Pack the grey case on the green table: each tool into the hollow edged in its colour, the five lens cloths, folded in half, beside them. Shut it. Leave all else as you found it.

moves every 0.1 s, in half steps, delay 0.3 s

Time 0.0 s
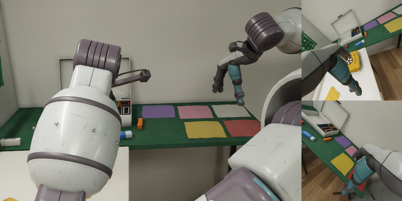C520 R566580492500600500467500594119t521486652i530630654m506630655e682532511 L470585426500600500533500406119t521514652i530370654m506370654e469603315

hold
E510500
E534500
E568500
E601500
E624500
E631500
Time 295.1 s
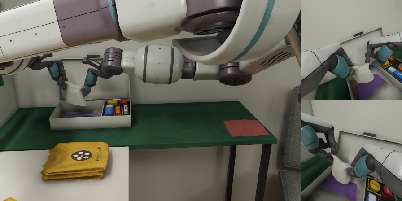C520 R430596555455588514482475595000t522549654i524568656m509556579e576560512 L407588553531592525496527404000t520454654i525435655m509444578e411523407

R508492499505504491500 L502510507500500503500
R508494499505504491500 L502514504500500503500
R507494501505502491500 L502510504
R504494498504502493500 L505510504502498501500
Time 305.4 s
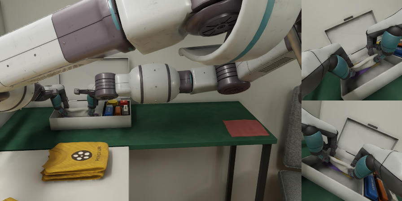C520 R436614542472591531483464592000t522544653i524572655m509555586e572567505 L408613542521592534496536407000t521457653i524428655m509446589e412538394

Li500501500m500500501
Rm500501501
hold
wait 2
R501498496 L500498497
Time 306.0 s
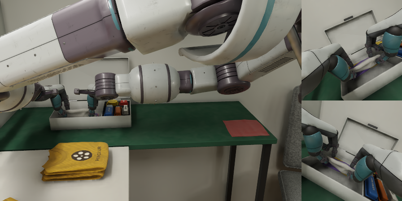C520 R436614542472591531483464592008t522538653i524578655m509554593e572567505 L408613542521592534496536407008t522462653i523422655m509446593e412538394

R502494488 L501494490
R501492483 L501490483e492484485
R501490483 L501490480
R501490483 L501488483
R500488484 L502488486
R500484487 L499484489
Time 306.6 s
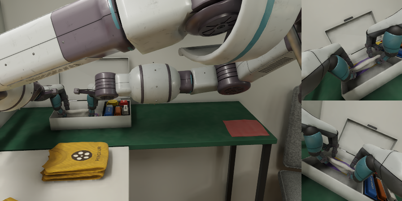C520 R436612539472591531483464592008t522538653i524578655m509554593e572567505 L409611539521592534496536407008t522462653i523422655m509446593e411535391

R501480493 L499482492
R501482493 L501482493
R501482493e499492507 L501480493
R500478494496502499500e498488509 L501476496497500500500
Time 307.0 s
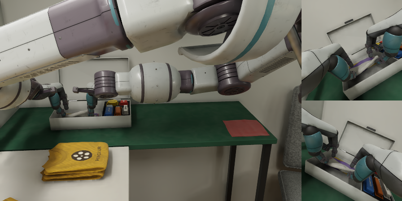C520 R436609536472591531483464592008t522538653i524578655m509554593e572567505 L409609536521592534496536407008t522462653i523422655m509446593e410533388

R501472498493502496500 L503472500493498499500
R502466501490502497500 L503466503490498499500
R503464503490502497500 L504466501489498501500
R503464503488504495500 L504466501487498503500e488444514
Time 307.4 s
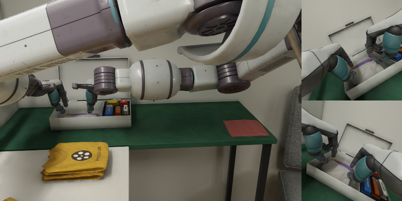C520 R437605535473592529483466592008t522538653i524578655m509554593e572566507 L409605535521592533496535406008t522462653i523422655m509446593e408528387

R502466501490504494500 L503464503487498503500
R502474501491502495500 L502472501490498502500
hold
R500496500 L500498500
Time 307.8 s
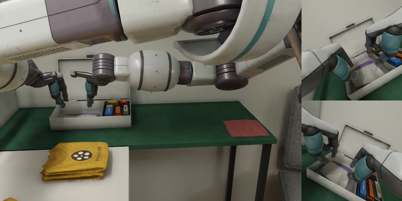C520 R437598535476594523484473595008t522538653i524578655m509554593e570563508 L410598535520594526498527404008t522462653i523422655m509446593e406518390

hold
hold
hold
R503500500 L503502503498500499500t500501500i500499500
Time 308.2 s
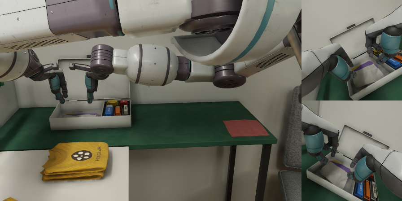C520 R438596535478595520484476596008t522538653i524578655m509554593e570562508 L410595535519595523498524403008t522462653i523422655m509446593e406515390

R506498502 L503506505497500497500t500502500i500498500
R509498502e510496506 L505510509496500499500
R512498502499500502500e515496507 L505512509493500499500
R516498503497500503500 L508514512491498498500
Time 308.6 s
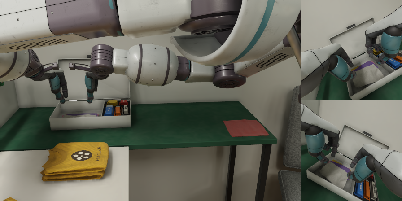C520 R438595535478595520484476596008t522538653i524578655m509554593e570562508 L410596536520595522499523403009t522463653i523421655m509445593e406516391

R519500505497500503500 L510518516490498497500
R520500504 L510520519488498495500
R519498503499498504500 L510518519488500495500
R520498504 L509520518488500495500
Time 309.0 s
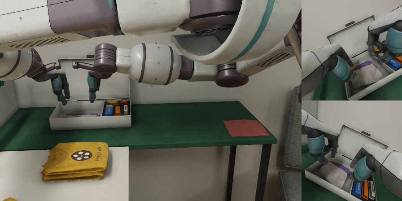C520 R442595536476595519485477596008t522538653i524578655m509554593e574562510 L412599538522596516500516401010t521464653i523420655m509445593e407516396

R522498505497500503500 L510522516488498495500
R520496504497500503500 L510520519487498497500
R520498504 L509522518488498498500
R520498504499498502500 L510522516490498497500
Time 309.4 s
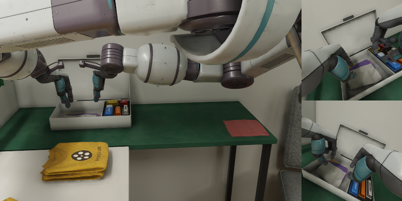C520 R445594537474595518484477596008t522538653i524578655m509554593e579564511 L414603541525596509501509400011t521464653i523420655m509445593e409517404

R519498505497498503500e525500511 L508526512490500497500
R519498505e527500512 L505526509
R519496505499500504500e525502508 L506526508e507506516
R520496504 L503528503
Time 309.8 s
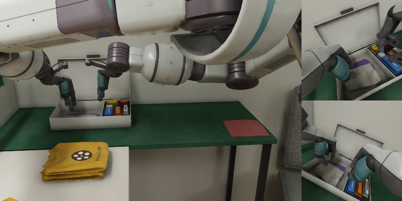C520 R450594538471594517484478596008t522538653i524578655m509554593e584565512 L416608545528596501501500400011t521464653i523420655m509445593e411519412

R520496504497500503500 L504524501
R517500501 L503524500
R513500500499500502500 L502520501
R509500502 L500514500
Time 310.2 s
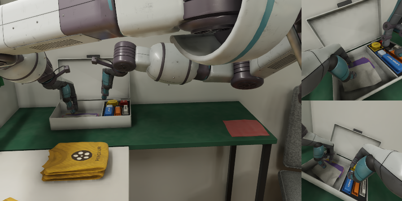C520 R454593538469594515485479597008t522538653i524578655m509554593e589565514 L417614545528596500501500400011t521464653i523420655m509445593e413521414

R506500502499500502500 L500510500
R504500501
hold
hold
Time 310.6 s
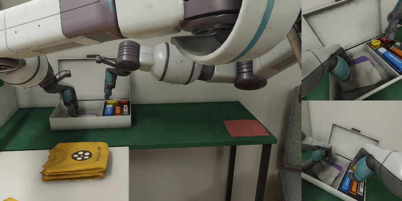C520 R455593539468594515485479597008t522538653i524578655m509554593e591566514 L417616545528596500501500400011t521464653i523420655m509445593e414523415

hold
L500502500496498499500
L500504500493498499500
L500504503490500499500
L500502503490500499500
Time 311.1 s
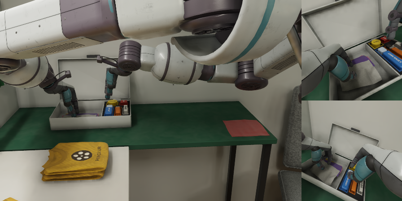C520 R456593539468594515485480597008t522538653i524578655m509554593e592566514 L417617545528596500501500400011t521464653i523420655m509445593e414523415

L500500503
hold
hold
hold
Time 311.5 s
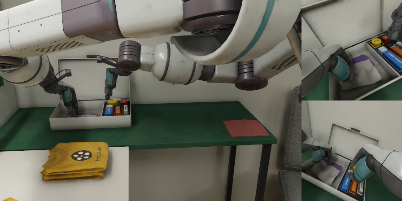C520 R456593539468594515485480597008t522538653i524578655m509554593e592566514 L417617545528596494502493400011t521464653i523420655m509445593e415522419

L500502500t500497500i500502500
L500504500t500494500i501506500
L500504503
L499500504t500495500i501506500
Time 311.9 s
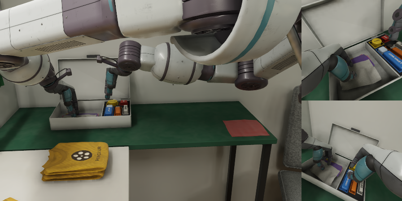C520 R456593539468594515485480597008t522538653i524578655m509554593e592566514 L417617545528596494502493400010t522463653i523421655m509445593e415522419

L499500504t500495500i500505500
L499500504t500498499i500503499
L500500506t500494498i501507498m500500497
Lt499500500i500501500m499500500
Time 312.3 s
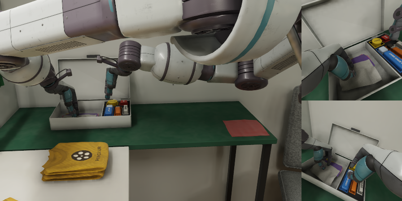C520 R456593539468594515485480597008t522538653i524578655m509554593e592566514 L417618546528596494502493400000t522457653i524428655m509445593e415523419

L500500506t500497500i500503500m500500499
L500500506t501495499i501505499m500500497
L500500506t500500501i500498500m500500501
L499500504
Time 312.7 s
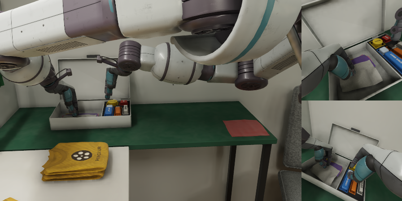C520 R456593539468594515485480597008t522538653i524578655m509554593e592566514 L417618547528596494502493400000t521454653i525432655m508446592e416523420

Li499496501
Lt500501500
hold
hold
